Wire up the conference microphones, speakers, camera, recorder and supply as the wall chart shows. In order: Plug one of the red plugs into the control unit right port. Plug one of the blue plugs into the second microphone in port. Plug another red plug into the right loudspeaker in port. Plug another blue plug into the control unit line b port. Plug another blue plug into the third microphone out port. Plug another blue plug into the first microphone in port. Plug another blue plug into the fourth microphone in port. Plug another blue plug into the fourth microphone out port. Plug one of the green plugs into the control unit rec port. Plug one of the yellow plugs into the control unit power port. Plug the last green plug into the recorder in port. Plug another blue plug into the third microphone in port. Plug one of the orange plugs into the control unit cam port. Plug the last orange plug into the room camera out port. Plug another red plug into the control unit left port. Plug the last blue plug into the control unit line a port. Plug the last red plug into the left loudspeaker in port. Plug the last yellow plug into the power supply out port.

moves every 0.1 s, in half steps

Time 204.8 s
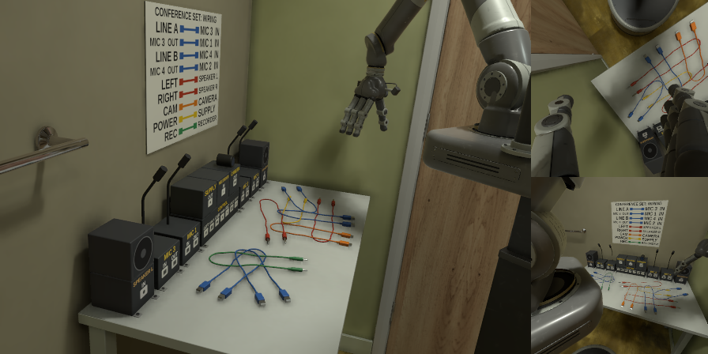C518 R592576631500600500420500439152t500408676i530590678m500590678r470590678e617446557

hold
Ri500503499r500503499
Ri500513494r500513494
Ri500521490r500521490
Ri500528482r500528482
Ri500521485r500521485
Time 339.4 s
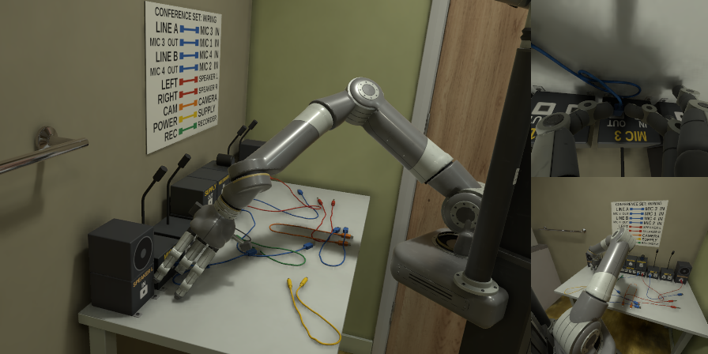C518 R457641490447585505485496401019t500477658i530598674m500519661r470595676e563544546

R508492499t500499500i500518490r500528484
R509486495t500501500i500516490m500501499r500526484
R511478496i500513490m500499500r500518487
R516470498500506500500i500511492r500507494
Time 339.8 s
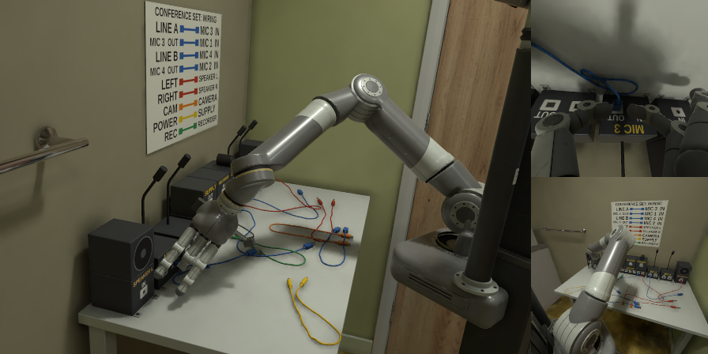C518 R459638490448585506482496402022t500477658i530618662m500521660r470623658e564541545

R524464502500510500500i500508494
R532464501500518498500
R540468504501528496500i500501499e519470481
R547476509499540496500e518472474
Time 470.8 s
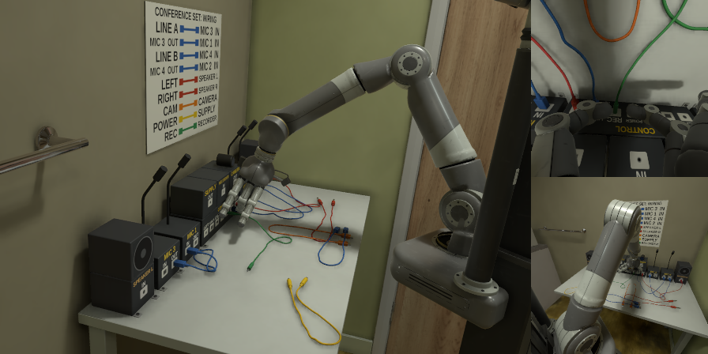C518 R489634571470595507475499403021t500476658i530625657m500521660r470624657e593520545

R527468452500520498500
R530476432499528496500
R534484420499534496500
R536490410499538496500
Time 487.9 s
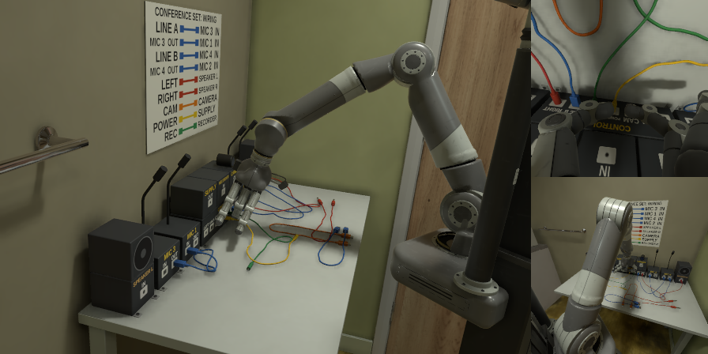C518 R487633560469595509484504401015t500480658i530625657m500518660r470624658e592517539

R527476466499460496500
R526484459497448493500
R527492455497442491500e518498515
R527494454499438492500
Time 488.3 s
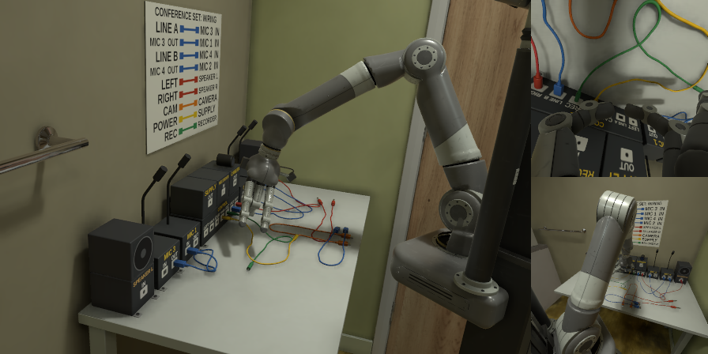C518 R493629551472596497521503402015t500480658i530625657m500518660r470623658e598515541

R526496449499438492500
R525496453499438492500
R525496453499438492500
R525496453501438492500
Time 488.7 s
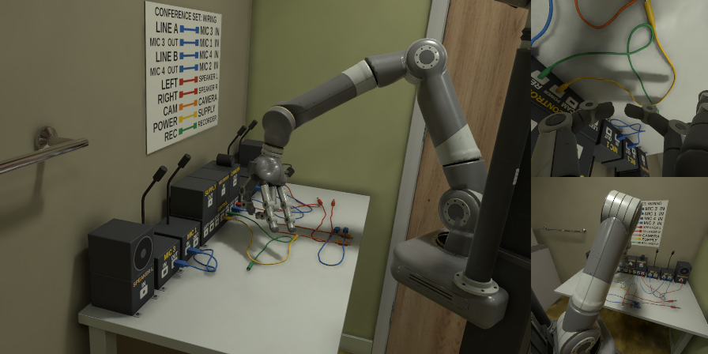C518 R499628540482597486565501424015t500480658i530625657m500518660r470623658e600516545

R525500455501440494500
R522504459503446494500e494514527
R519508466503456494500e493520535
R514512474503466496500e491520531
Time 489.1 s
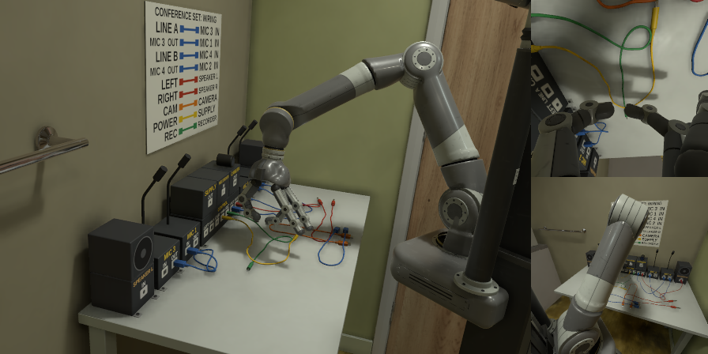C518 R504628531492598483590499456015t500480658i530625657m500518660r470623658e599519550

R509514481500476498500e490516525
R505514491500488498500e491514519
R503510496500494500500e495512518
R500506498500498500500e498510516
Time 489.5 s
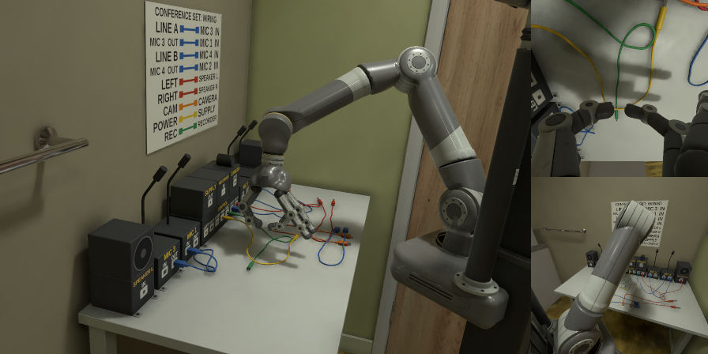C518 R506631528496598483595499468015t500480658i530625657m500518660r470623658e598522554

hold
R500502500
hold
hold
R500504500500502500500
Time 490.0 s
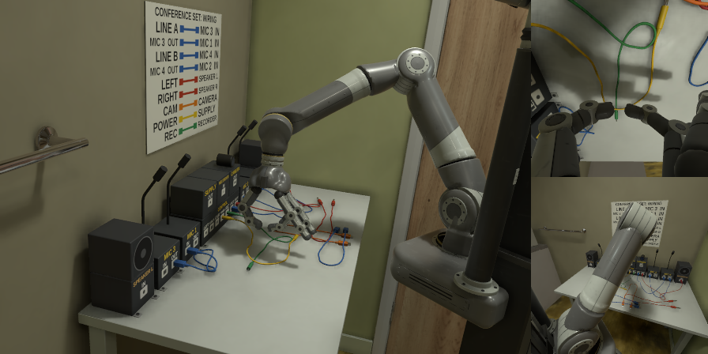C518 R506632528496598483595499468015t500480658i530625657m500518660r470623658e597523555

R500508500500504500500e498510514
R500516502500508500500e497516522
R500528502500512500500e494514515
R498538500500514500500
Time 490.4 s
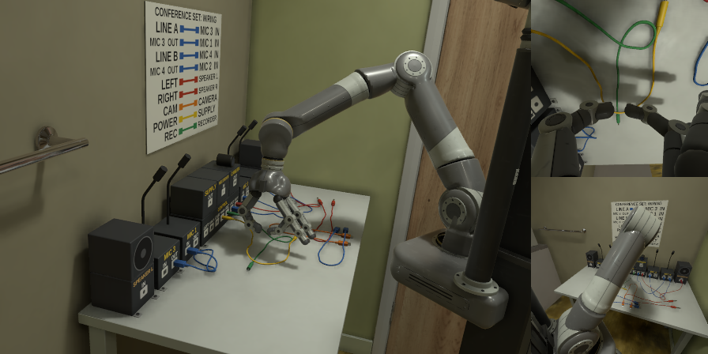C518 R506636528495598483593498462015t500480658i530625657m500518660r470623658e596525559

R498542500500514500500
R498542500500510500500
R500538500500506500500
R500530500
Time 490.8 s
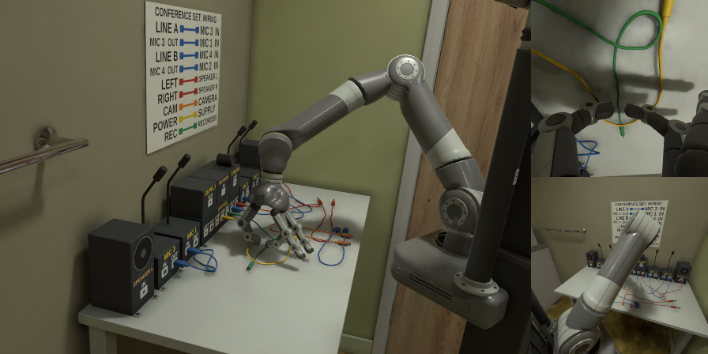C518 R505645528494598484589498455015t500480658i530625657m500518660r470623658e593528560

R502524502
R500518500
R500512500
R500506500
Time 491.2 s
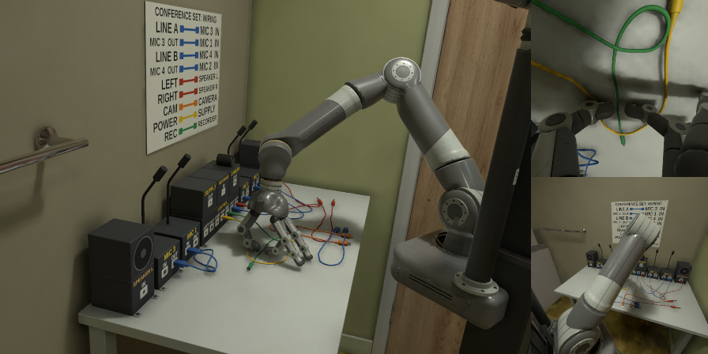C518 R505649528494598484589498455015t500480658i530625657m500518660r470623658e591530561

hold
R502504500
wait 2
Rt500504500m500495500
hold
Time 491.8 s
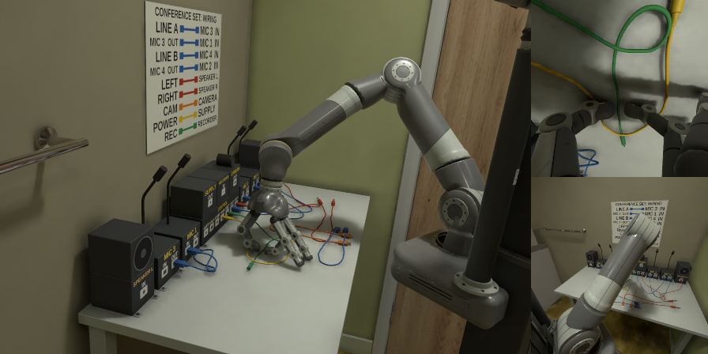C518 R505649528493598484589499455011t500481657i530625657m500516660r470623658e591530561

hold
Rt500503501m500496501
Rt500503501m500496501
Rm500496501
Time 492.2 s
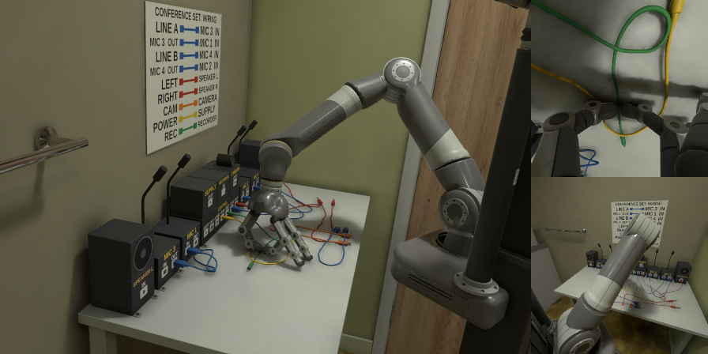C518 R505649528493598484589498455002t500485657i530625657m500511660r470623658e591530561

Rt500503500m500495500
Rt500504500m500495500
Rm500495500
Rt500504500m500495500
R500504500t500499500m500499500
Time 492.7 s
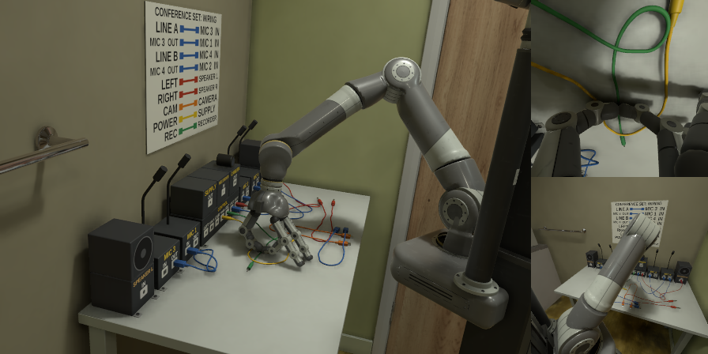C518 R505649528494598484589498455000t500488658i530625657m500507661r470623658e591530561

Rt500505497i500496503m500491495r500499500
Rt500510494i500493506m500483489r500496503
Rt500514491i500493506m500477484r500492506
Ri500492506r500493506
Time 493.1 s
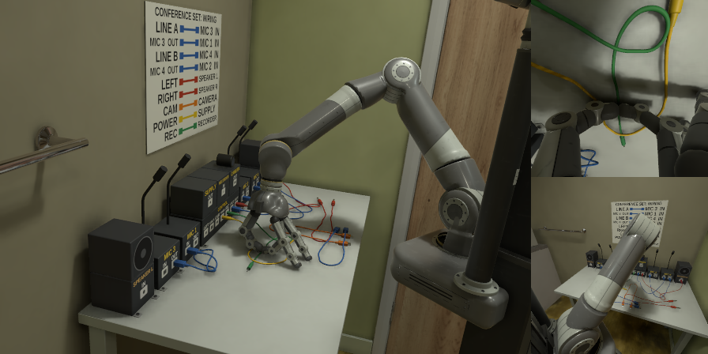C518 R505649528494598484589498455000t500488657i530622659m500507660r470614666e591530561

Rr500495504
Ri500492506r500497502
Rt500514491i500492506
Rr500497502
Rr500497502
Ri500492506r500496502
Rr500497502
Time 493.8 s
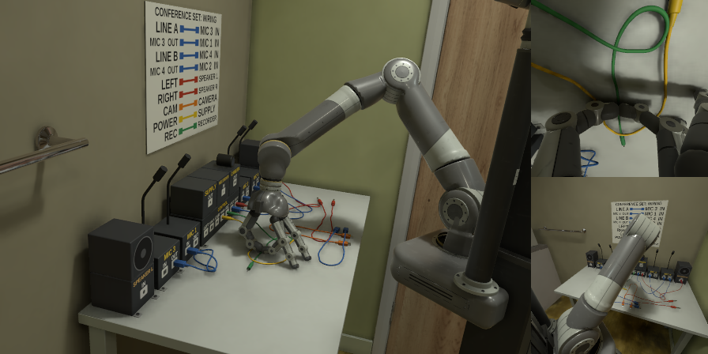C518 R505649528495598483589497455000t500488658i530620660m500506660r470608670e591530561

R500502500
R500498502r500495503
R498492502500500502500i500492506r500498501
R498488502500500500500t500515491i500492506m500477483
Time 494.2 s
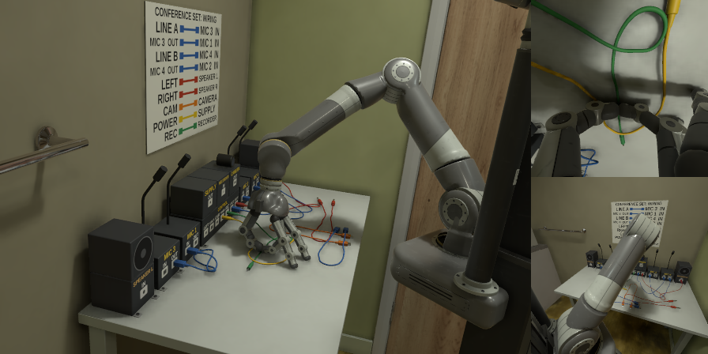C518 R505648528495598483589497455000t500488658i530616663m500506661r470605672e591530561

R500488500497498493500i500492505r500498501
R500488498494496487500i500492505
R498492500492498487500t500512493i500492505m500480487r500496502
R500498500494498489500t500508495i500492505m500485491r500495502
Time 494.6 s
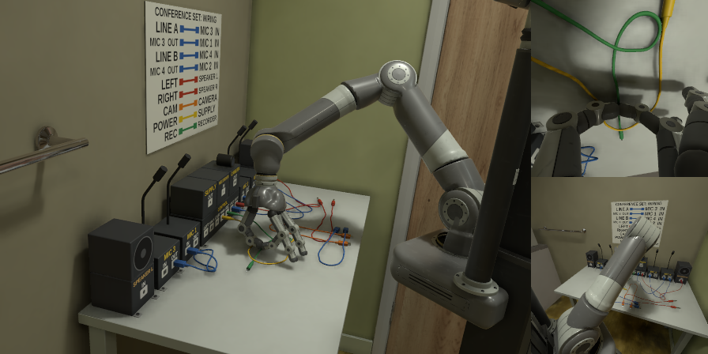C518 R505646528503598479589488456000t500488658i530607670m500507661r470603673e589532562

R502500500497498493500i500492505m500487492
R500500500t500507495i500491504r500496502
R500500500500500498500i500492504r500496502
hold
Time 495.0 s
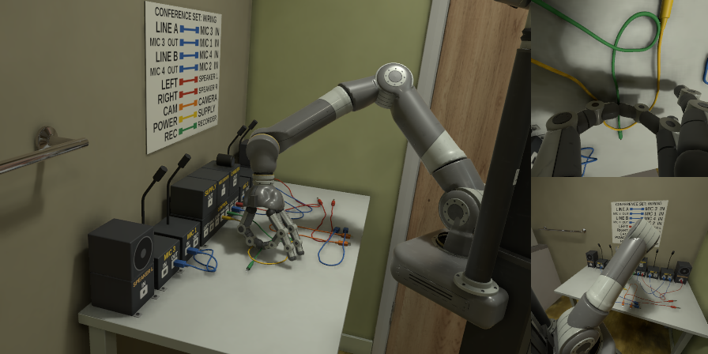C518 R505646528506597478589484457000t500488658i530597675m500507661r470598675e587534563

hold
hold
Rr500499500
hold
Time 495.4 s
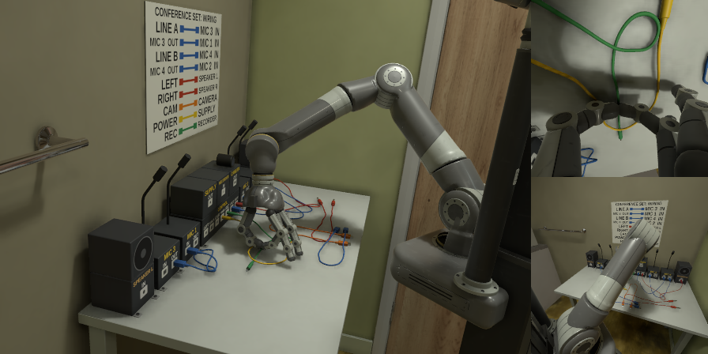C518 R505646528507597478589484457000t500488658i530594676m500507661r470595676e587534563

R500498502r500499500
R501498504
R504500513498502498500
R509500522497502495500
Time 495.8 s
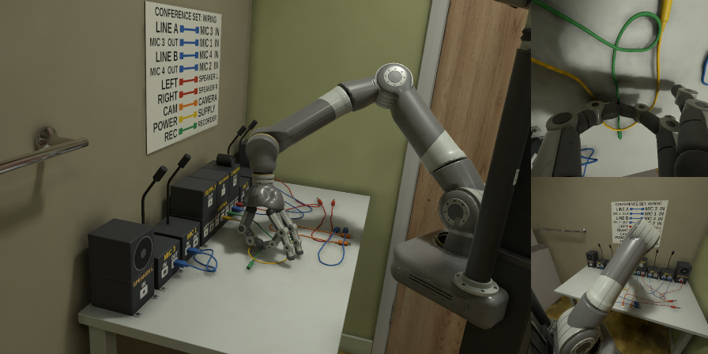C518 R506646529507597477589483457000t500488658i530594676m500507661r470594676e587534563

R512500530497504495500
R513500532497504495500
R513500536497504495500
R513502536499504496500
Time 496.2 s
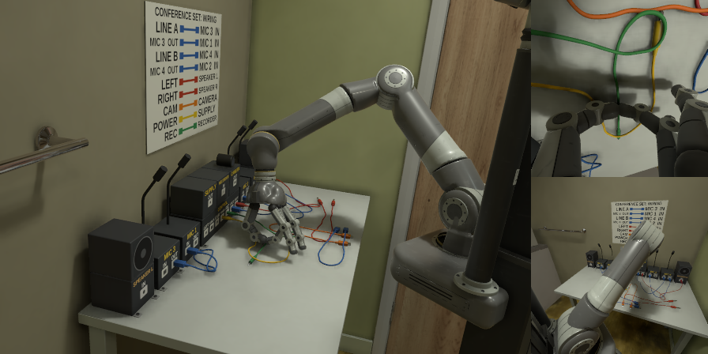C518 R509646536510596475587479455000t500488658i530594676m500507661r470594676e589535566

R515502537499506496500
R514502539500506498500
R513502536500506500500
R510502530500504500500
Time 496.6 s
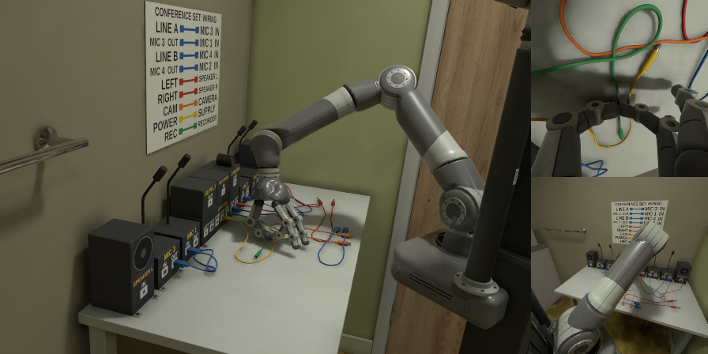C518 R512646545510596474584478451000t500488658i530594676m500507661r470594676e593535569

R507502521
R504502513500502500500
hold
hold
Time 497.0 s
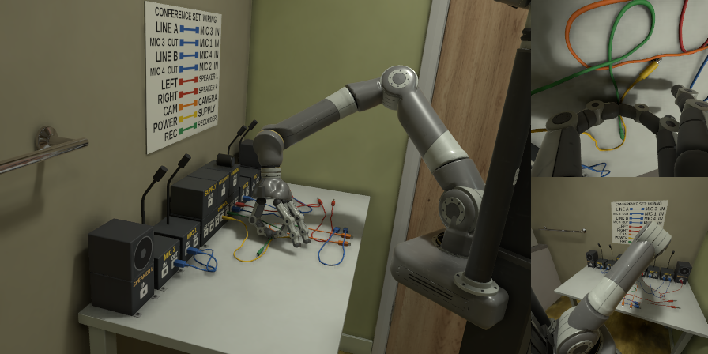C518 R513647548509596473584478450000t500488658i530594676m500507661r470594676e594535570

R500500500
hold
hold
hold
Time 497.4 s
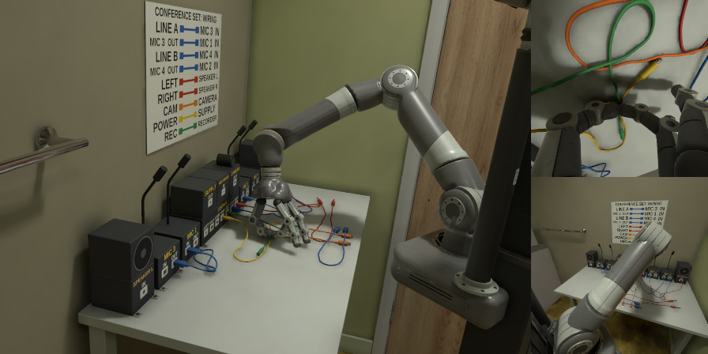C518 R513647548510596473584478450000t500488658i530594676m500507661r470594676e594535570

R500496500
R500490498
R502478498500498500500e510498503
R504468499502496500500e517498511
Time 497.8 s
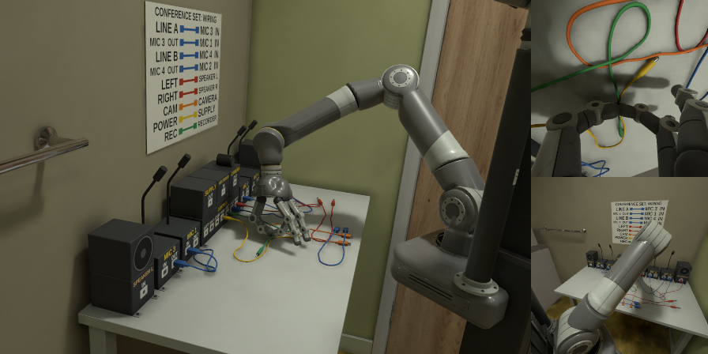C518 R513644547510596473584478451000t500488658i530594676m500507661r470594676e595535570

R507462493502498502500
R513462482
R521464467500504500500
R529472454500506500500
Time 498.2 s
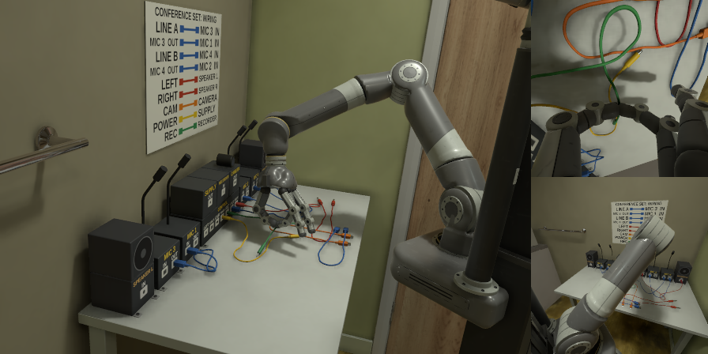C518 R516636543509596474584479450000t500488658i530594676m500507661r470594676e600530568

R532482448502508502500
R534494448502510502500
R534506450500510500500t500508495m500486491
R531516454500508502500t500510494m500484489
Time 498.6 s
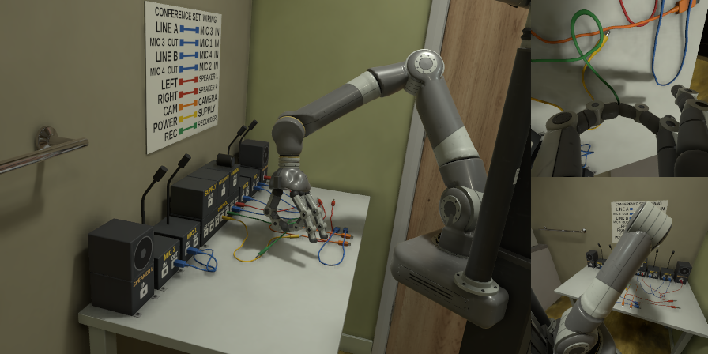C518 R523634532505597475581481444000t500488658i530594677m500507661r470594676e606523562

R527524466501508504500t500511493m500482488
R526528478503506505500t500513492m500480486
R521534495505504507500t500514491m500478484
R519536511505502507500t500513492m500479485
